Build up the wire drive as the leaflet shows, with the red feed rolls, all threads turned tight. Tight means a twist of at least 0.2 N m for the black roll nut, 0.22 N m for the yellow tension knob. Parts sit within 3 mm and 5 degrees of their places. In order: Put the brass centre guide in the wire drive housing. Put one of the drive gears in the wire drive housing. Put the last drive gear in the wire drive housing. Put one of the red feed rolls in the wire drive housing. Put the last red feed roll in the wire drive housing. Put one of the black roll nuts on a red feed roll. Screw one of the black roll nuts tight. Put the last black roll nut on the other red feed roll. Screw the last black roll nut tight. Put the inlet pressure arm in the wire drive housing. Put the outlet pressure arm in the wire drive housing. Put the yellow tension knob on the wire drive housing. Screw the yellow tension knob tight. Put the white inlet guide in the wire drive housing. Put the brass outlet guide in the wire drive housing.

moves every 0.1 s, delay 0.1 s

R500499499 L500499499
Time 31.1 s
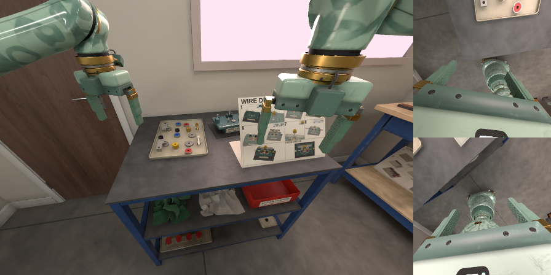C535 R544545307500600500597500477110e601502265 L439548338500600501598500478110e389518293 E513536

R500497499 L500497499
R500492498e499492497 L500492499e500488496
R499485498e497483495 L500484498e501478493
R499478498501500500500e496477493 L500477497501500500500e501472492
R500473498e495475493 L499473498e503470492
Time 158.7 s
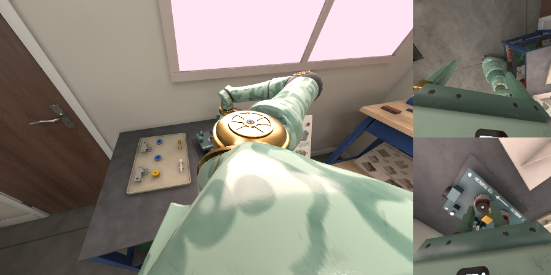C542 R525626397501600500483500402035e568541348 L377545177499600500527500596110e428508129 E426542

R500501500500478500500
R500501499500491500500
R500501500500498500465
hold
R500500500
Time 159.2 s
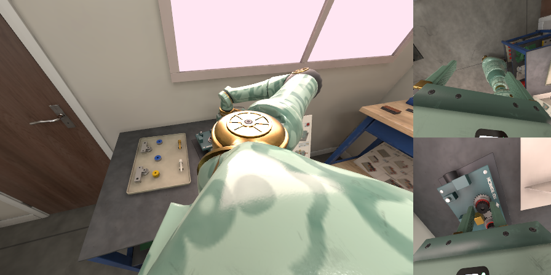C542 R525627397500600500521500402031e567540348 L377545177499600500527500596110e428508129 E426542

hold
R500500501500504500500
R500500501500523500500e502504498
R500500501501544500500
R500500501501555500500e503508497
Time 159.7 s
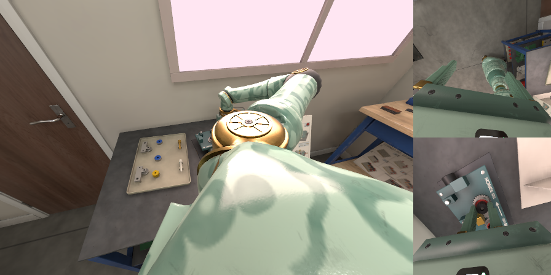C542 R525627397501600500508500400025e568540348 L377545177499600500527500596110e428508129 E426542

R501500501501557501500
R501500501501557501500e505511495
R501500501500557500500
R501500501500557500500e503510497
R501500501500557500500
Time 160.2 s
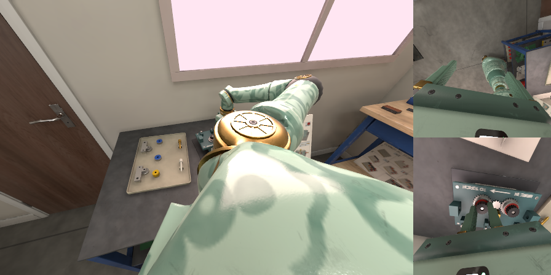C542 R526626397500600500420500440025e569544347 L377544177499600500527500596110e428508129 E426542

R501500500500557500500e504513496
R502500500500557500500
R501500500500557500500
R501500500500557500500e503514494
R501500499500557500500
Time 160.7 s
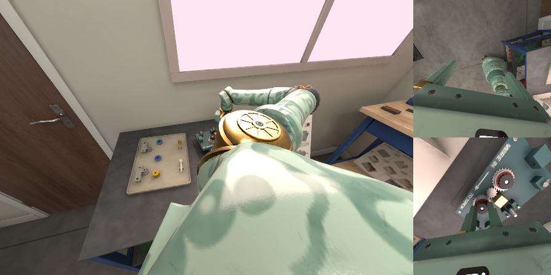C542 R525627397500600499408501539025e570550345 L377545177499600500527500596110e428509129 E426542

R501500499500557501500
R501500499500557501500e502515494
R501500499500556500500
R501499499500556500500e500516495
R500499499500557500500
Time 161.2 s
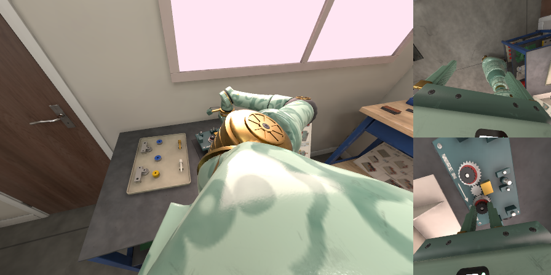C542 R525627397500600500487500599025e571558342 L377545177499600500527500596110e428509129 E426542

R500499499500557501500e498518495
R500499499500557501500
R500499500500557501500e497521493
R500499500500553501500
R500499500500534501500
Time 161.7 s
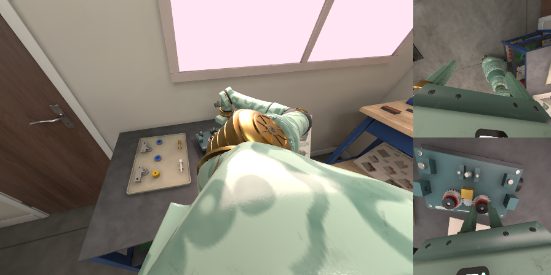C542 R525627396500600500579500562025e570567340 L377545177499600500527500596110e428509129 E426542

hold
R500499500500502500500
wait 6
R499499500
hold
hold
R499499500500500500510
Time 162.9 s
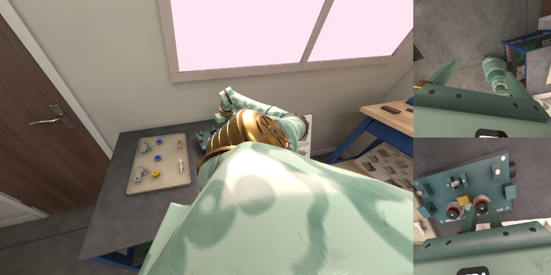C542 R525627397500600500593500536025e569570339 L377545177499600500527500596110e428509129 E426542

hold
R500499500
hold
R501500500500488500500
R501499499500468500500
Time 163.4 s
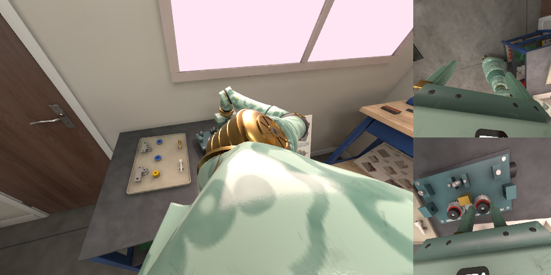C542 R525627397500600500593500536035e569570339 L377545177499600500527500596110e428508129 E426542

R500499499500453500500e504486503
R500499499500448500500
R501499500500447500500
R501498500500447500500e502484504
R501498500500447500500
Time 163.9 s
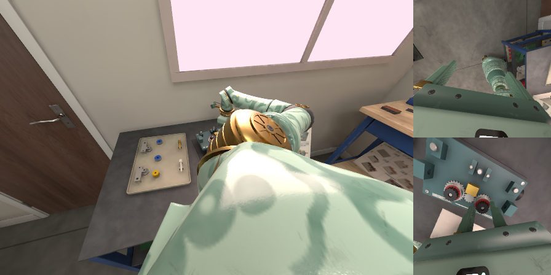C542 R525627396500600500541501591035e571562341 L377545177499600500527500596110e428508129 E426542

R501499500501447500500e500486505
R501500500501447500500
R500500500500448500500e500489503
R500499500500448499500
R500499501500447499500
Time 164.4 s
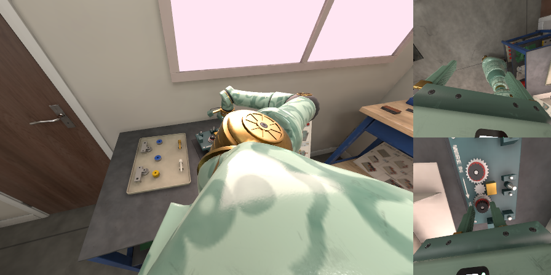C542 R525626397500600499448500586035e571554343 L377545177499600500527500596110e428508129 E426542

R501500500500447500500e499488503
R501500500500447500500
R500500500500448500500e499491502
R500499501500447500500
R500499501500447500500
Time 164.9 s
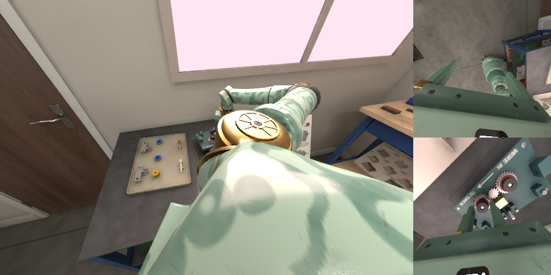C542 R525627397501600499400501506035e570548346 L377545177499600500527500596110e428509129 E426542

R500500500500448500500e498493502
R499500500500448500500
R500499500500447500500
R500499500500447500500e498491502
R500500500500447500500
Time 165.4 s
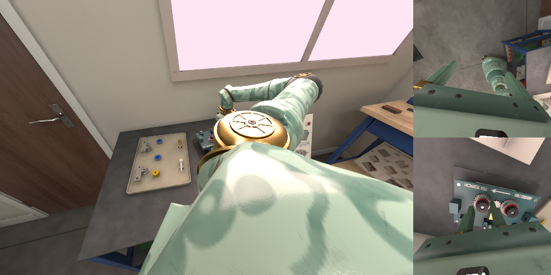C542 R526625397501600500438500421035e569542347 L377544177499600500527500596110e428508129 E426542

R500500500500456500500
R500500500500471500500e500497500
R499501500500485500500
R500501500
R500501500
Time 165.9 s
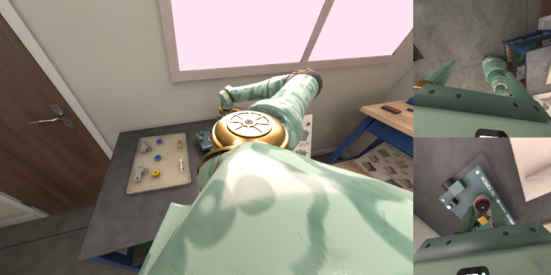C542 R525626397501600500500500400035e568540348 L377544177499600500527500596110e428508129 E426542

hold
R500500500500500501465
hold
R501500501501500500500
hold
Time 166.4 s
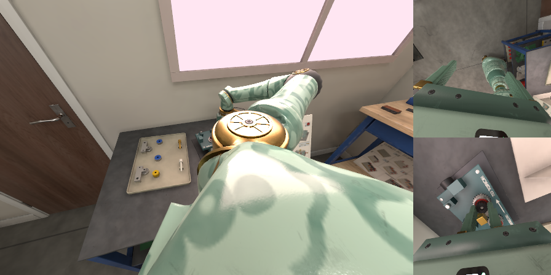C542 R525626397500600500501500400024e568540348 L377544177499600500527500596110e428508129 E426542

hold
hold
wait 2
R501500501500523500500
R502500501500546500500e503507498
R502500501500556500500
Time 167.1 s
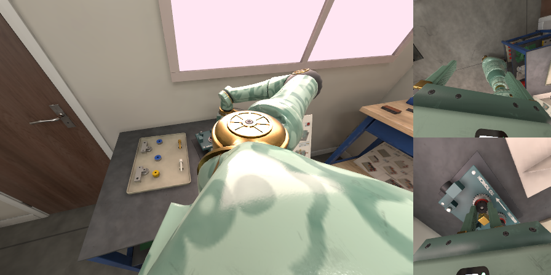C542 R525626397500600500479500402024e568540348 L377545177499600500527500596110e428508129 E426542

R502500501500556500500e503509497
R502500500500556500500
R502500500500557500500e503511497
R502500499500557500500
R502499499500556500500e504511495
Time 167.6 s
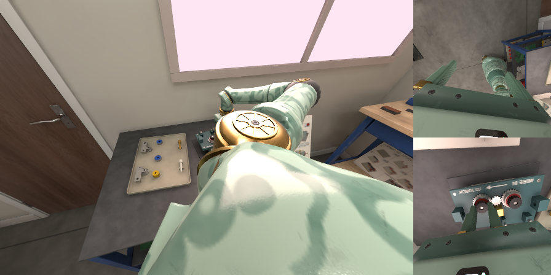C542 R525628397500600500406500467024e569546347 L377545177499600500527500596110e428509129 E426542

R501499499500556500500
R501499498500556500500e503512496
R501499498500556501500
R500499498500556501500e502514495
R500499498499556501500
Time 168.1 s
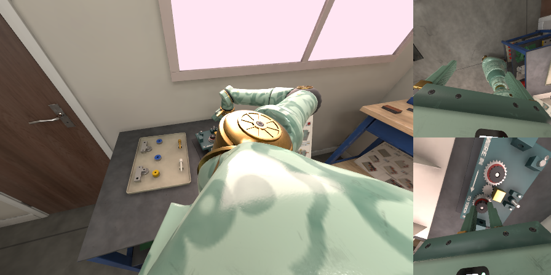C542 R526626397500600500423500564024e571550344 L377544177499600500527500596110e428508129 E426542

R500499498499556501500e501515495
R499499498500555501500
R499499499500556500500
R499499499500556501500e499518495
R498499499500556501500
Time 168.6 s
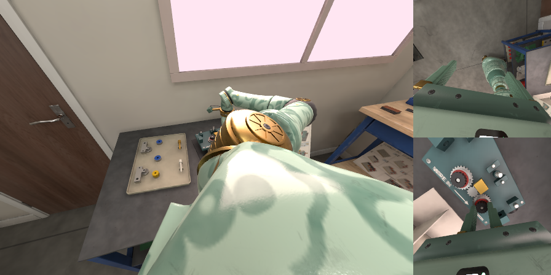C542 R525627397500600500514500599025e571558342 L377545177499600500527500596110e428509129 E426542

R498499500500556501500
R499499500500553500500e497516496
R500499499500534500500
hold
R500500499499503501500
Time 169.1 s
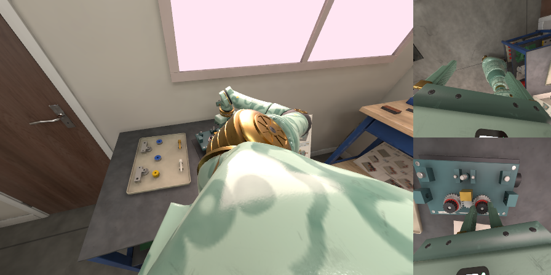C542 R525627397500600501581500559025e570567340 L377545177499600500527500596110e428508129 E426542

hold
R500500499500500500500
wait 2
R500500499500511500500
R500500499500520500500
R499500499500515500500
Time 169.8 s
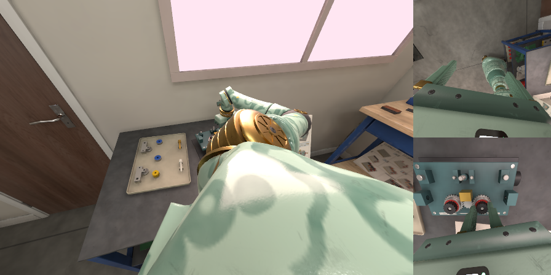C542 R525627397500600500585500553025e570567340 L377545177499600500527500596110e428508129 E426542

R499500500
hold
R499500500500500501500
hold
R499499500
R499498500
R499496500
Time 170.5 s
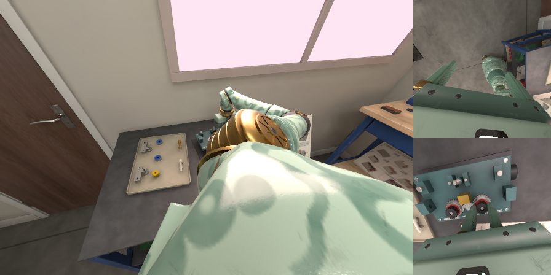C542 R525627397500600501591500541024e569568340 L377545177499600500527500596110e428508129 E426542

R499494500
R499493500
hold
hold
hold
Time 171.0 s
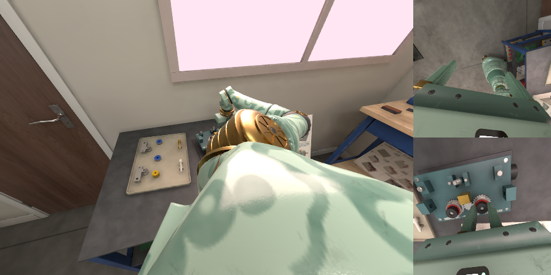C542 R525627396499600500591500541024e570568339 L377545177499600500527500596110e428508129 E426542

hold
R499494499500500500510
hold
hold
hold
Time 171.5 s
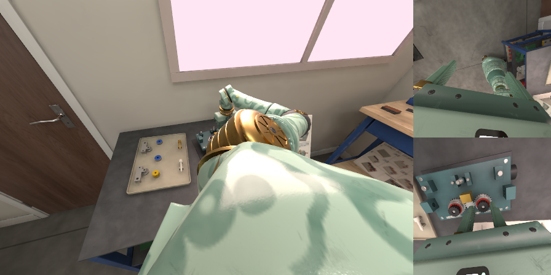C542 R524625397499600500591500541034e570567340 L377545177499600500527500596110e428508129 E426542

hold
hold
hold
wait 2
R501500500
R501500500
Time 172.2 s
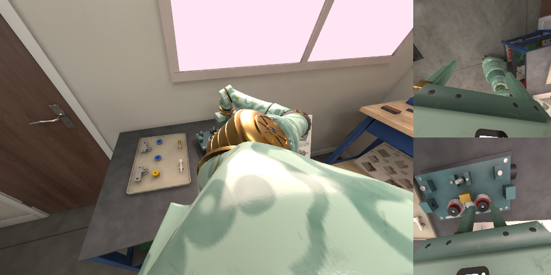C542 R525625396500600500591500541034e570567340 L377545177499600500527500596110e428508129 E426542

hold
hold
R499488500500499500500
R497477499500494500500
R486475496500479500500e499484508
R475480493500463500500e495485511
